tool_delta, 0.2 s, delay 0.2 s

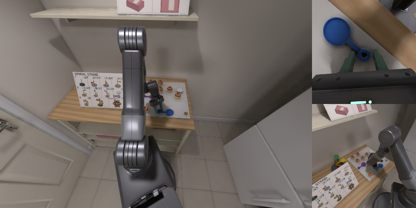R 27 702 517, 22 94 -26, -76 0 -65, 43. Base. Head -24 50. Camera 1578, 0 77 64, 100 0 0

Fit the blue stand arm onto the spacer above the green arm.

R500500500500500500463 B500500500 E500500
